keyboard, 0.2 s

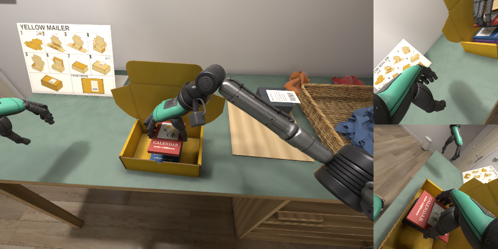R -57 391 316, -2 100 0, -99 -2 14, 86, tips 15 -3 125, 21 97 125, 4 97 125, -13 97 122, -28 94 107. L -424 358 312, 6 99 14, -44 15 -89, 60, tips 15 -9 124, 21 -84 125, 4 -84 125, -13 -85 121, -27 -87 109. Base. Head 0 41. Camera 1319, 0 73 68, 100 0 0

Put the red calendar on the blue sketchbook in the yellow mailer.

R> a7 f22 w6 x15
